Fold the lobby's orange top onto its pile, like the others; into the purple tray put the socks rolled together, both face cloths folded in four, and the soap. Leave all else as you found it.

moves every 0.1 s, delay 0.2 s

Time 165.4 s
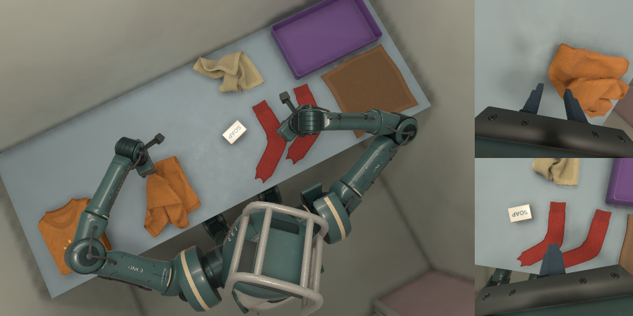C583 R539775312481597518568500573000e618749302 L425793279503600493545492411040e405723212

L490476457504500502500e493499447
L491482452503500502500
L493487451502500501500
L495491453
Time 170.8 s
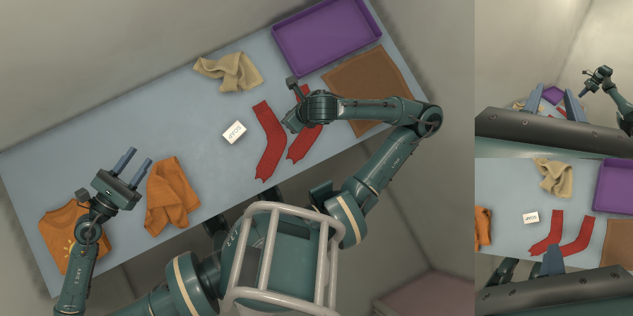C583 R539745312481597518568500573000e618719302 L438707280549486586583478449040e396734162

L464509521494482467500e496525516
L471523522488485468500e496525521
L484537524482489469500
L502545525478494472500
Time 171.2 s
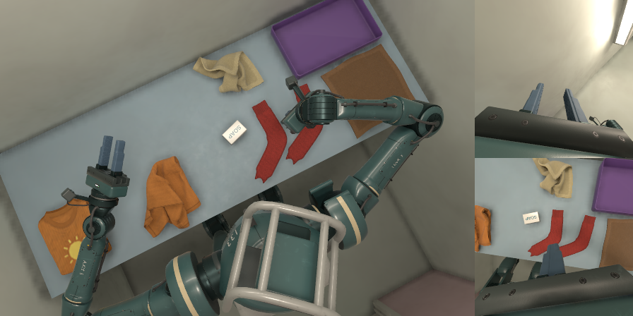C583 R539745312481597518568500573000e618719302 L423708289514475596572436473040e394744169

L519548523476499476500
L534549519473505481500
L546548512472509487500e496502538
L553546504471512492500e497495538
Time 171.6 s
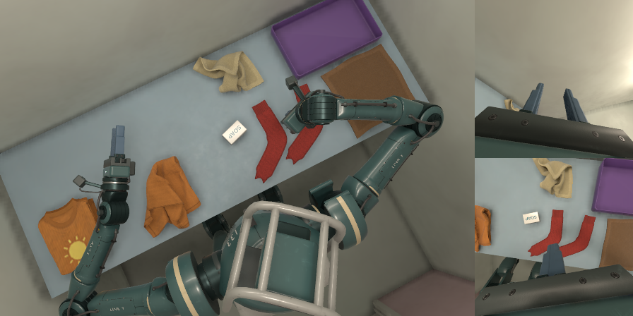C583 R539745312481597518568500573000e618719302 L426727300503506600542409504040e393752184

L556544495470514496500e498492538
L556541486470516499500e501489539
L553539477471517503500e501486535
L546536470472517506500e502482532
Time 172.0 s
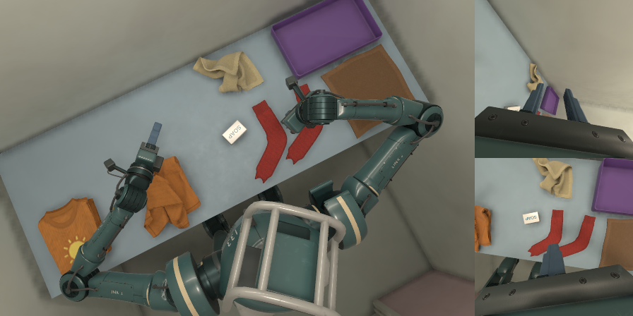C583 R539745312481597518568500573000e618719302 L449747300523546586537414536040e392749201

L538532465473517509500e504480532
L530527462474517511500e505478530
L522523460476516511500e507477526
L514519460478515512500e506480522
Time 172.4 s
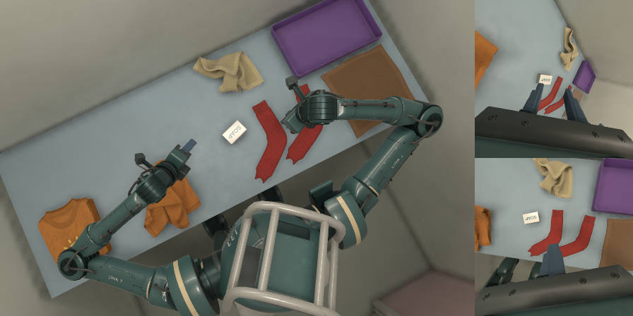C583 R539745312481597518568500573000e618719302 L468762287534578552557439555040e394740215

L507515462480514512500e507480521
L502510465481512512500e507480517
L499506468483511511500e508479515
L497505472485509510500e506484512
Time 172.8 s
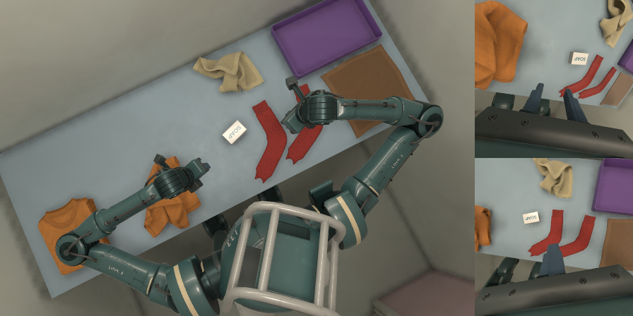C583 R539745312481597518568500573000e618719302 L474770270525595517578469555040e397731223

L496502477488507509500e506485510
L495501481490506507500e505487507
L496500486492505506500e504490506
L497500491495503504500
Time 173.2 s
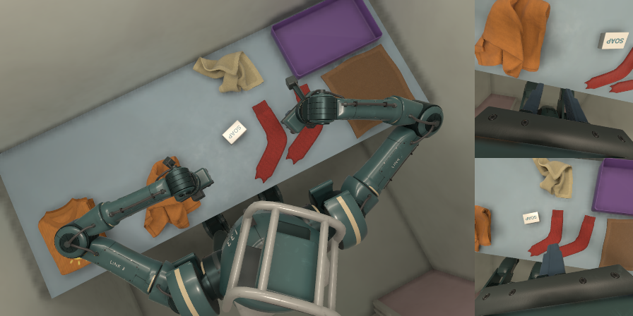C583 R539745312481597518568500573000e618719302 L472771258512599495587492549040e399724227

L498500495497502502500
hold
hold
hold
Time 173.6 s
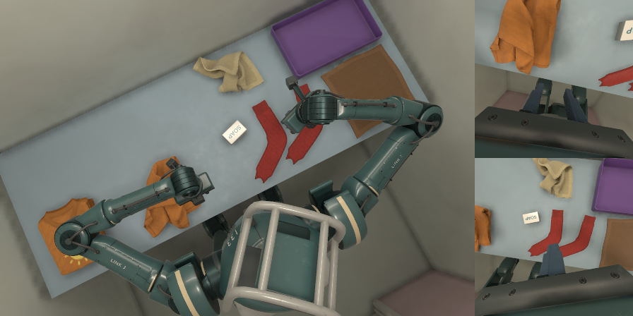C583 R539745312481597518568500573000e618719302 L471771255506599487589500545040e400723229

B499501500
B499506500
B499512500
B499518500
B498523500
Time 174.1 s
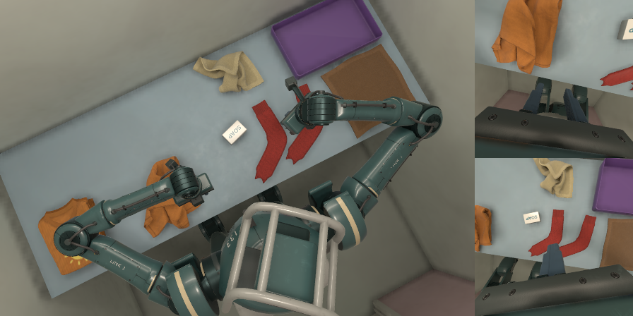C583 R537745310481597518568500573000e616719301 L469771254506599487589500545040e398723227

B498528500
B497531501
B497534501
B497535500
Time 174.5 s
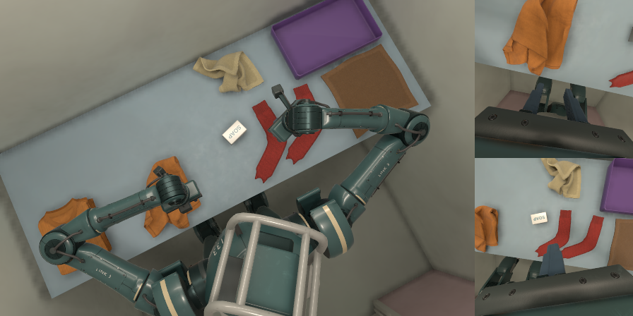C583 R527745304481597518568500573000e606719295 L459771248506599487589500545040e388723221

B497535500
B497534500
B497532500
B498529500
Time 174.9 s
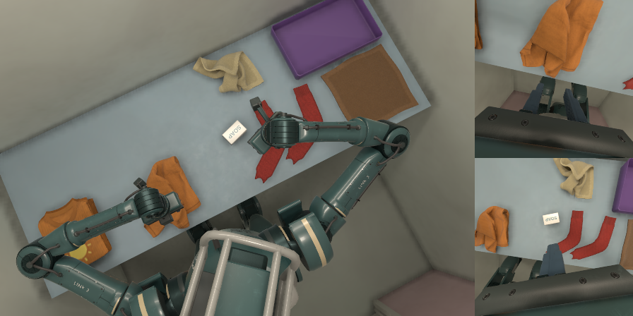C583 R514745296481597518568500573000e593719287 L446771239507599488589500545040e375723213

B498525501
B499520500
B499515500
B499509500
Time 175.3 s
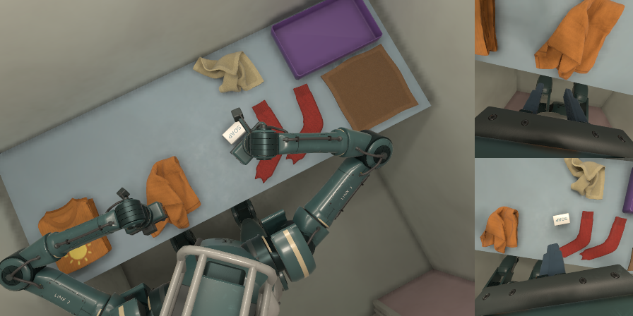C583 R504745290481597518568500573000e584719281 L436771234507599488589500545040e366723207

hold
hold
hold
hold
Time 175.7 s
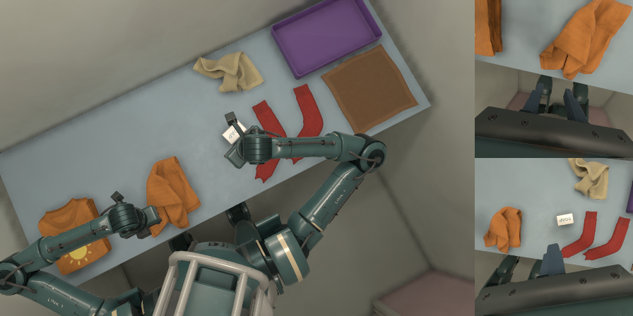C583 R502745289481597518568500573000e582719280 L434771232507599488589500545040e364723206

hold
R499509496498502498540 L508506500499500500520
R497520491495505496540 L516513501498500499500
R495531486493507495540 L522520501497500498500
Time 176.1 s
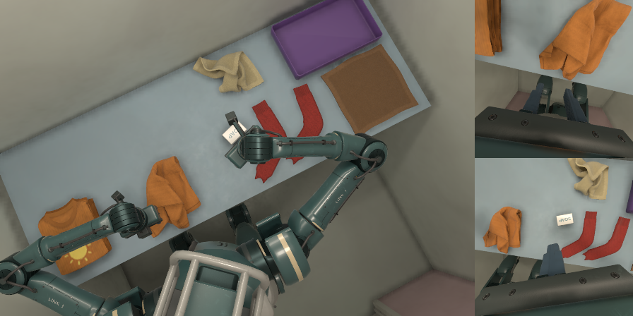C583 R502746288482597517569500572000e581719280 L436772232507599487589500545043e364723207

R493537482491509494538 L525525500496500498500
R493540480490510493500 L524528499495500498500
R493540481490509493500 L520530499496500497500
R493540481490509493500 L516531498497500497500
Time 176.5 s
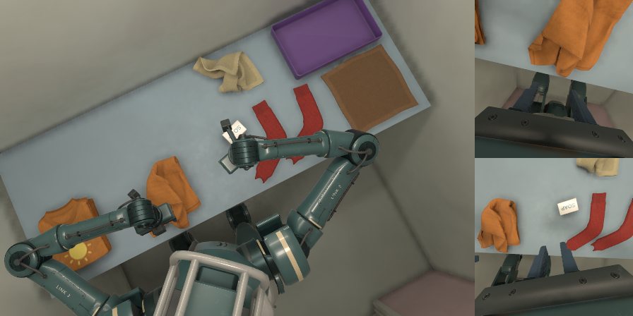C583 R499761281493600506578502563035e575721285 L446783232509598481589501545060e370729217

R492539480490509493500e481508512 L512531498497500498500
R493535481491509494500 L508530498
R494531484492508495500 L506529498
R495524488494506496500 L504523498
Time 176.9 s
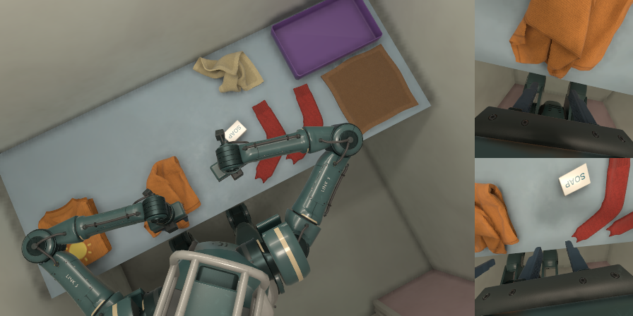C583 R496778273504600492586501551046e567726290 L451796232512597477589500545060e374738221

R497517491496504497500 L502516498
R498509495498502498500 L500508499
hold
hold
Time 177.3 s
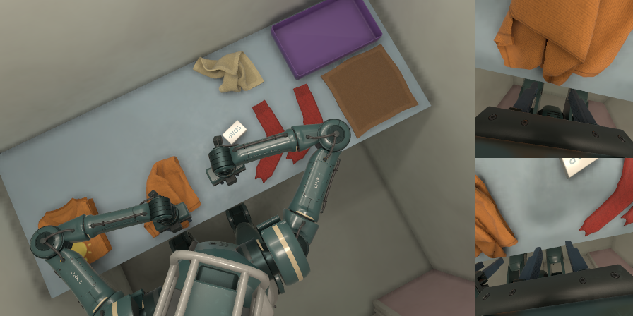C583 R494786269508598485589500545046e563729292 L452804231512597477589500545060e375743221

L500500500
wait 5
L501504500
L501509499
L501513498e502504501
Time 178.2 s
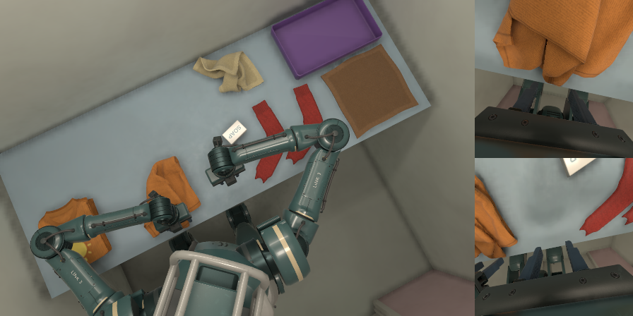C583 R494786269508598485589499545046e563729292 L453804231512597477589500545060e375743221

L501515498
L501516499
L502515498
L502511498500500501500
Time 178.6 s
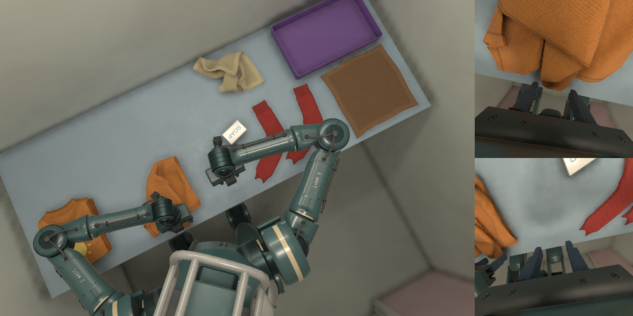C583 R494786269508598485589499545046e563729292 L453811230512597477589500545060e375746221

L501507499
L500504500
hold
hold
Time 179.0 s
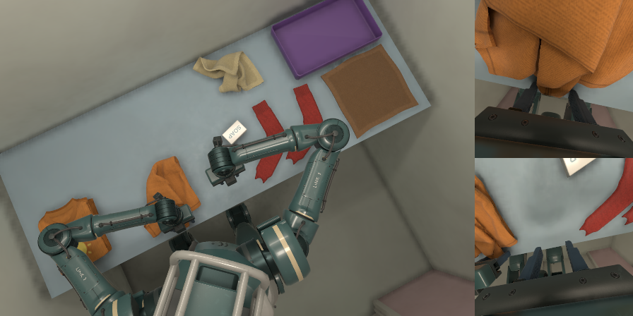C583 R494786269508598485589499545046e563729292 L454814230511597477589501545060e376748222

hold
L500500500500500500492
hold
L500500500500500500492
L500500500500500500492
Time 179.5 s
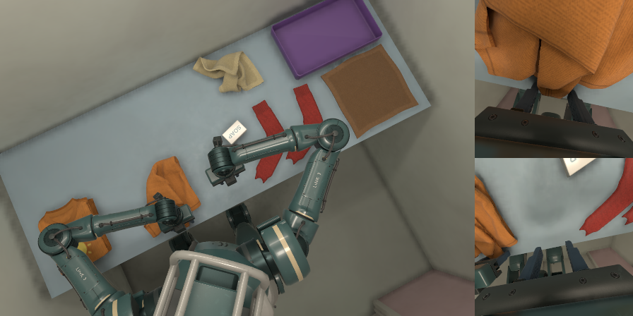C583 R494786269508598485589499545046e563729292 L453814230511597477589501545052e376748222

L500500500500500500492
L500500500500500500492
L500500500500500500492
L500500500500500500492
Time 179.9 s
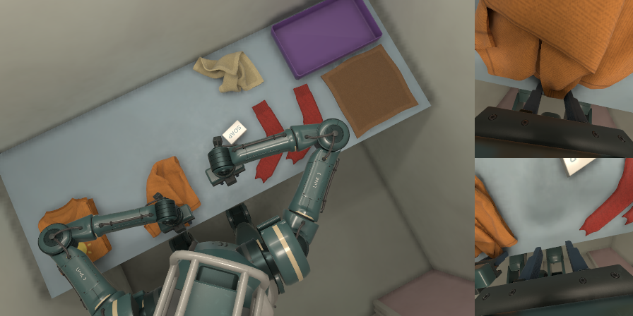C583 R494786269508598485589499545046e563729292 L454814230511597477589501545036e376748222

L500500500500500500492
L500500500500500500492
L500500500500500500492
L500500500500500500492
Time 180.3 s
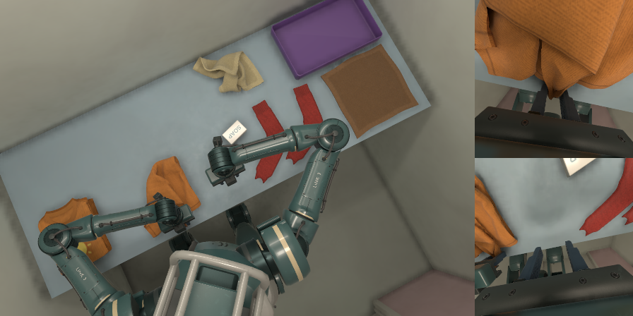C583 R494786269508598485589499545046e563729292 L453814230511597477589501545020e376748222

L500500500500500500493
L500500500500500500495
L500500500500500500497
L500500500500500500497
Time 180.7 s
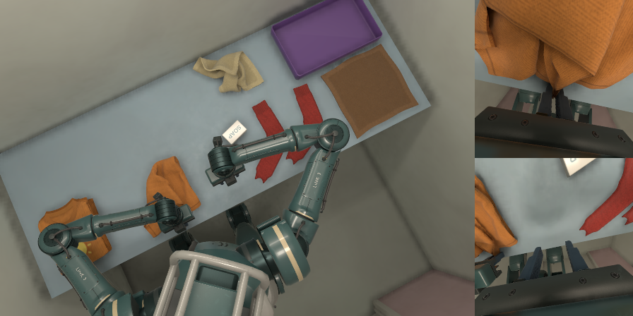C583 R494786269508598485589499545046e563729292 L453814230511597477589501545006e376748222

hold
hold
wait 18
R496503496 L499493500
R491506492500500501500 L497485499
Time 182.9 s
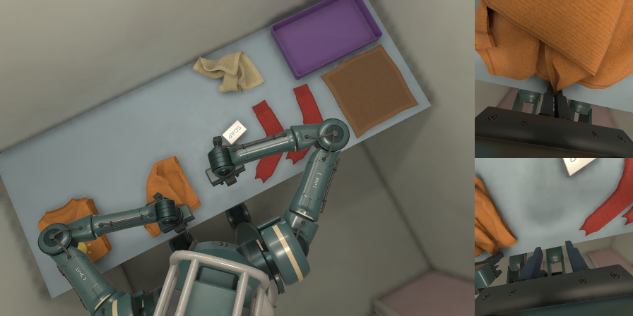C583 R494786269508598485589499545046e563729292 L453814230511597477589501545004e376748222

R487508488 L494478499500500499500
R484510486 L492475498
R481511485499501501500 L489476498502500498500
R481511484 L485479498504500497500
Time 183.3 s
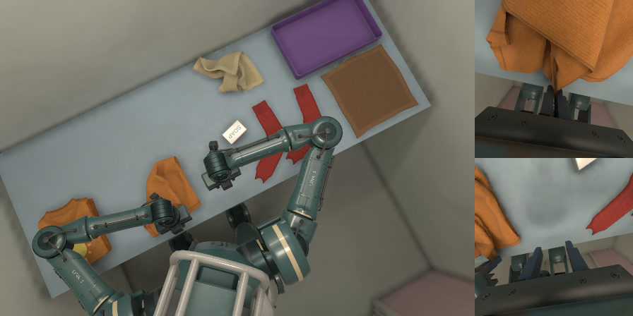C583 R489790265508599485589500545046e556731295 L451806229512597477589500545004e373743220

R481510484499500502500 L481481497504500496500
R481509484499500503500 L478483497505500495500
R480509485498500503500e478504503 L476488497505500495500
R479510485498500502500 L474492498505500495500
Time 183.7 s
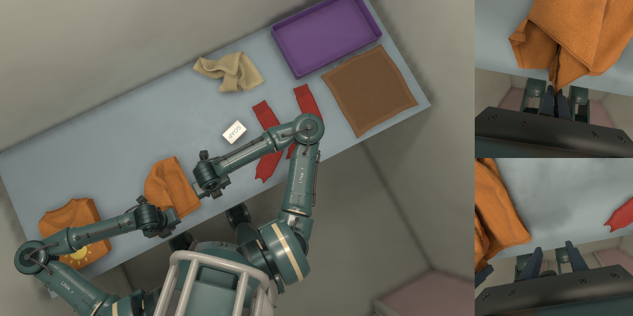C583 R481794258505598484589503545046e546734297 L443797228518597484589491545004e364739208

R479510487499500502500 L474496499504500496500
R479510488499500502500 L474499499503500497500
R481510490 L475500500503500498500
R483510491500500501500 L477500500503500498500
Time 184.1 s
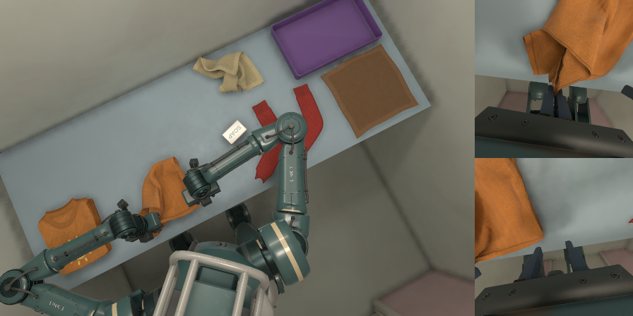C583 R472799252503598482589506545046e535737298 L432795228524597490588483544004e357737191

R487507493500500501500 L482501500502500498500
R491505495 L487501500502499499500
R495503498500500501500 L494500500
L498500500500500500500
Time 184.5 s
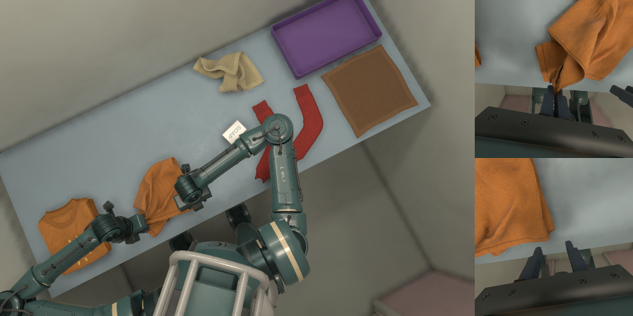C583 R466802249502598482589507544046e528739298 L423795228526596494587479544004e355737180

hold
hold
hold
hold
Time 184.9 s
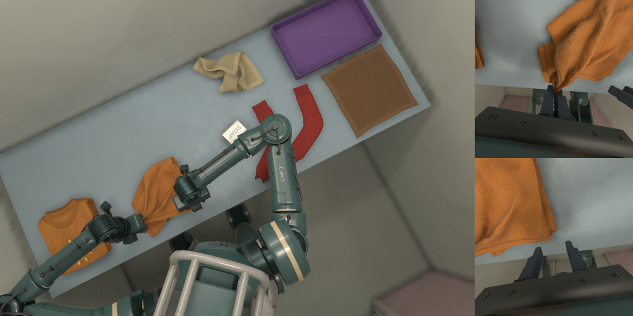C583 R465802249501598482589507545046e528740298 L423795228526596494587479544004e354737179

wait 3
R498501498 L502501501
R496503497 L503502502
R494506495499500500500 L503504502499500501500
R493507495 L504505502499500502500
R494508496 L505505502
R496509497 L505505502500500502500e503498512
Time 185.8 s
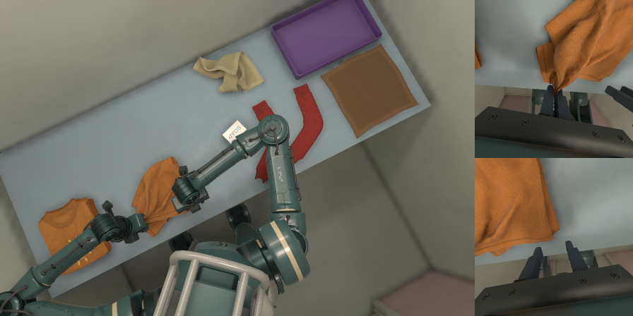C583 R463804248501598481589507545046e525741297 L424796228525597493588481544004e355738183

R497510497 L505505502499500502500
R498510498 L505504503
R498510499 L504504503499500501500
R499510499 L504504502499500502500
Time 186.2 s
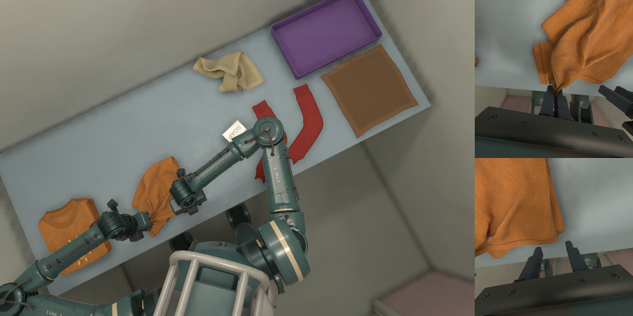C583 R462808247501598481589507545046e523744297 L426799229522597492588484544004e356738187

R499508499 L503504501
R500505500 L502503501
R500503500
L501500500
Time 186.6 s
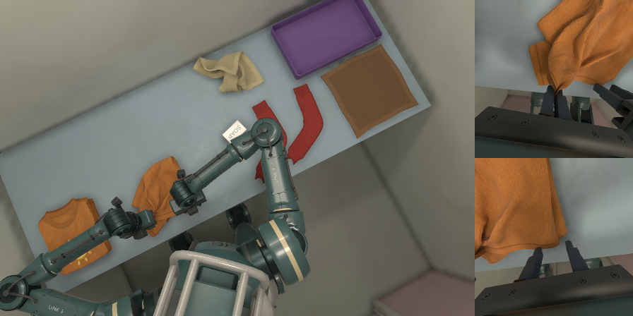C583 R461812246501598481589507545046e522746296 L428800230521597491588486544004e357739190

hold
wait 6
R500500500500500500493
hold
hold
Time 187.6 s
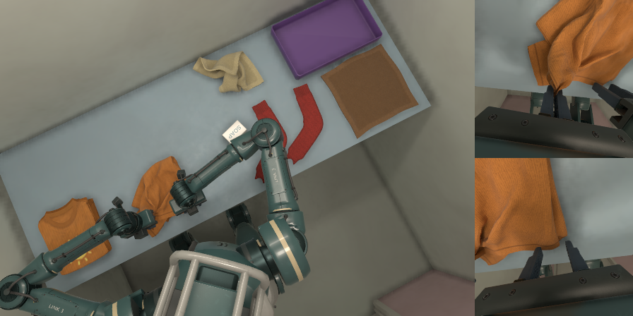C583 R461813246501598481589507545046e522746296 L428800230521597491588486544004e357739191

R500500500500500500493
hold
R500500500500500500493
hold
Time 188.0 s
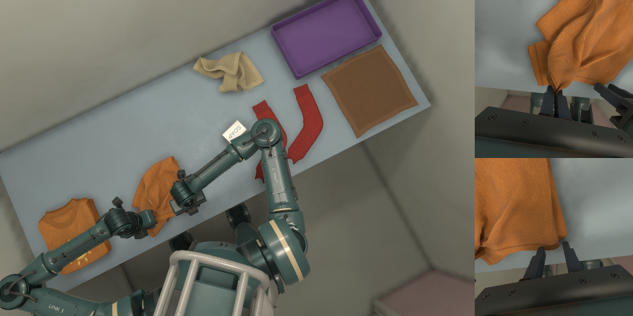C583 R461813246501598481589507545032e522746296 L428800230521597491588486544004e357739191

R500500500500500500493
hold
R500500500500500500493
hold
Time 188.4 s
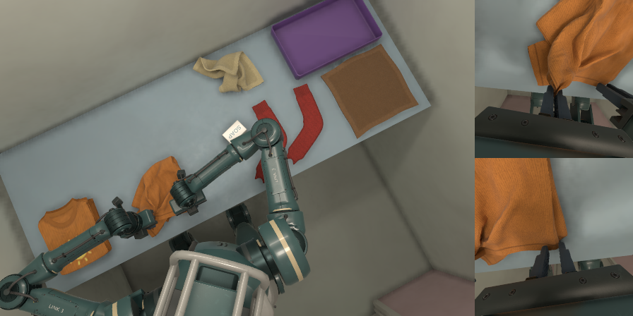C583 R461813246501598481589507545018e522746296 L428800230521597491588486544004e357739191

R500500500500500500497
hold
R500500500500500500497
hold
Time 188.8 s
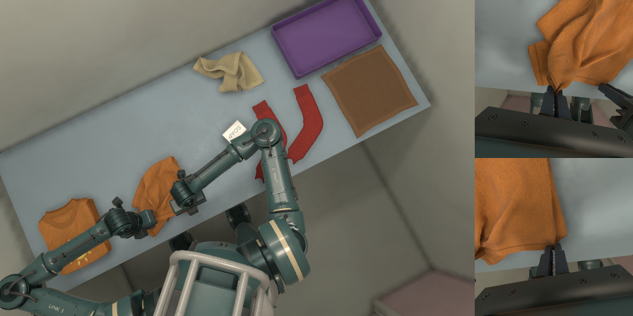C583 R461813246501598481589507545005e522746296 L428800230521597491588486544004e357739191

hold
hold
hold
R500500500500500500504
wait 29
R500494500500499500490 L498496500500500501500
R500488501e499490501 L497491501501500501500
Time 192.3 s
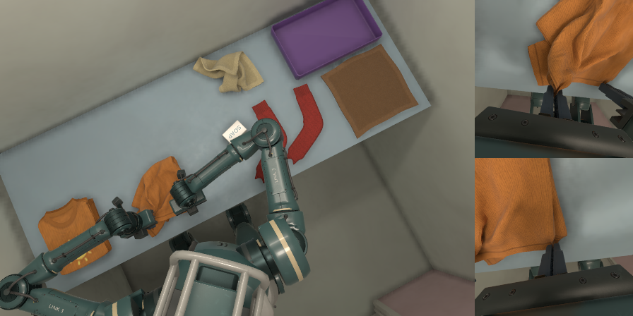C583 R461813246501598481589507545002e522746296 L428800230521597491588486544004e357739191

R499483502 L495487502502500501500
R498479504 L494484503502499501500
R498478505501500500500 L493483505501499502500
R497478507502500501500 L494484506501500502500
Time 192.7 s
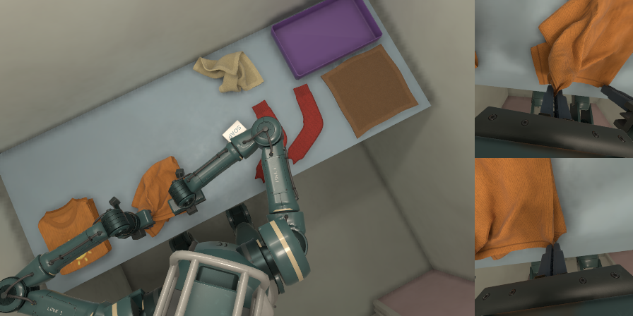C583 R461805247501598481589508545002e522741297 L426795231519598493588486544004e356736189

R496479508503500502500 L494485507502500502500
R496480510503500502500 L494485508502500502500
R496480512502501503500 L493485510502500502500
R495481514502501503500 L493486511501499502500
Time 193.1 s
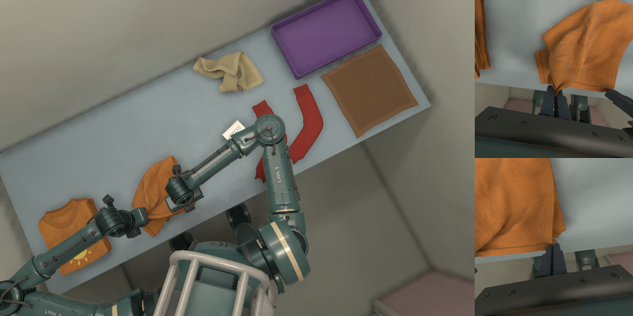C583 R459796250499599485589508546002e523736297 L424788234516599495589488544004e356733189

R495483514503500502500 L493488511501499502500
R495485513502500502500 L494490510502500502500
R496488511502500501500 L495492508
R497492508501500501500 L496494506501500501500
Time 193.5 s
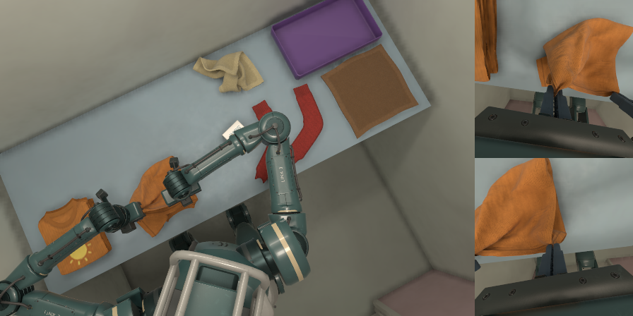C583 R457788256495599488589510545002e526732298 L421783238513599498589489545004e357730190

R498496504501500501500 L498497503
hold
hold
hold
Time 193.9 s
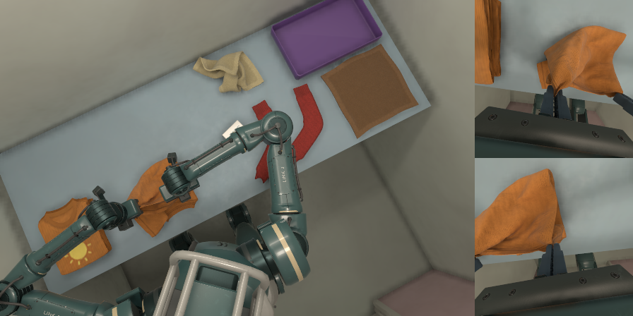C583 R456786259494599489589510545002e526730298 L420781240512599498589490545004e357729191

hold
hold
hold
hold
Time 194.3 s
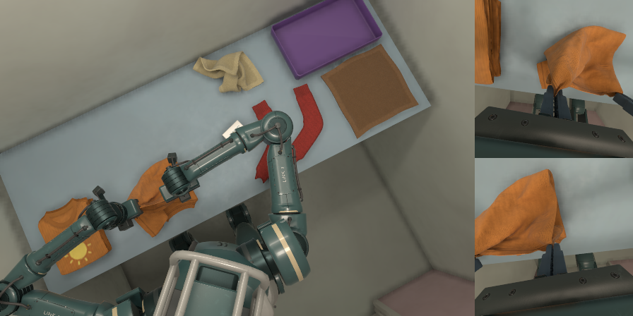C583 R456786259494599489589510545002e526730298 L420781240512599499589490545004e357729191

hold
hold
hold
hold
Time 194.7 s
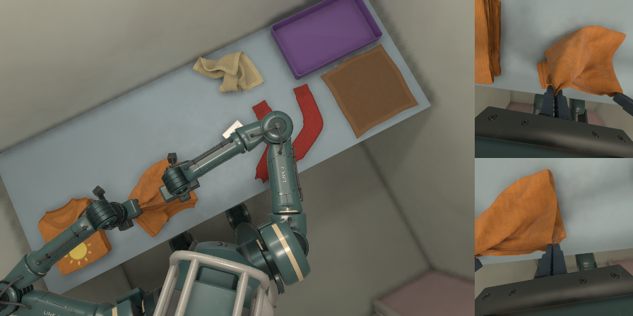C583 R456786259494599489589510545002e526730298 L420781240512599498589490545004e357729191

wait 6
R498493507501500500500 L497494507501500501500
R495486514503501501500 L493488515503500502500
R491480521504501502500 L489482523504499503500
R488477527505501502500e499483498 L486480527505499504500
R487478530506501502500 L484482530506499504500e505488509
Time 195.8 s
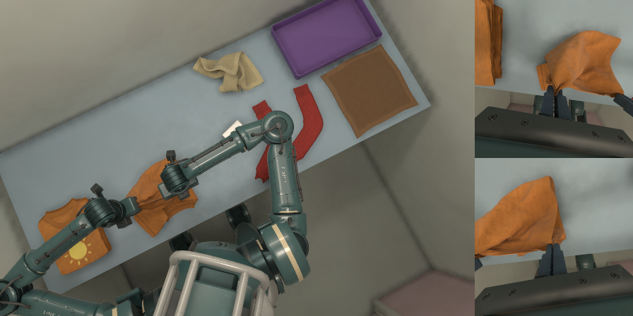C583 R455782262493599492589510545002e527727298 L418778244511599501589490544004e358727193

R486482531507501502500 L484485532506499504500
R485486532507501502500 L484489533506500504500
R484489533506501503500 L483493533506500504500
R484491534506501503500 L482494534506499504500
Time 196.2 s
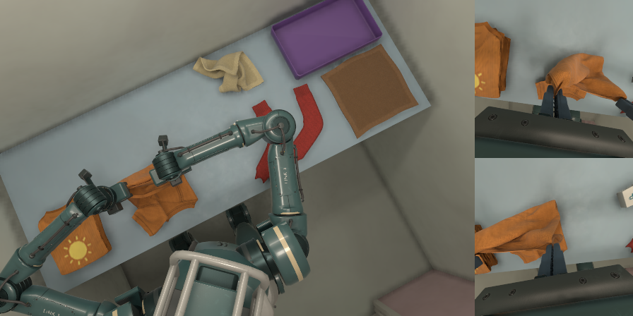C583 R449773276490599501589509545002e525722297 L411770258505599509589491545004e359723197

R483493535507500503500 L482495535506499504500
R482495535507500502500 L482497535506500505500
R482497535507501502500 L483500534507500504500e506496511
R483502534507501503500e492499498 L483504533507499504500e505499511
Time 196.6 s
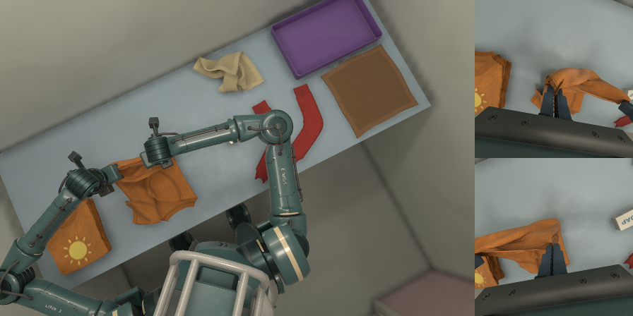C583 R442770291486598510589508545002e522721296 L403768273499598517589493545004e362723202

R484507533507500504500e493502499 L483508532507499504500e505504511
R484513533507500504500e493508500 L484514532506500503500
R484519532506501503500e492512500 L484519531506500503500
R484522530506501503500e489511499 L485521530507500503500
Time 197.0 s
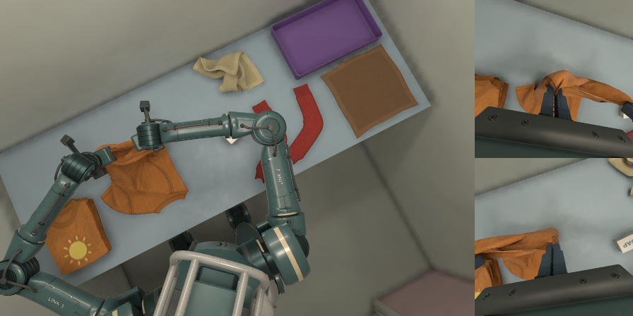C583 R435771306482596520589507545002e519722296 L396770287493596527589494545004e364724207

R485523529506501504500 L485523529507500503500
R486523527506500504500 L486523527506499503500
R487524526505500503500 L487522525505499503500
R487525524504500502500 L488524524504500502500
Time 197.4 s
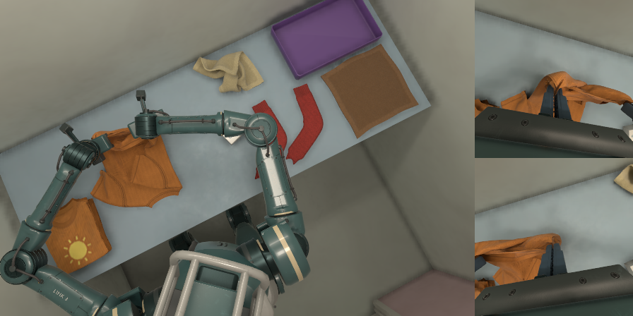C583 R429781319478593529589507544002e514728296 L389780300489593535589493545004e367730212

R488526523503500502500 L489526523503500501500
R488528522503500502500 L489528522503500502500
R489529521503501502500 L490528521504500502500
R490529518503501502500 L490527518504500502500e509512510
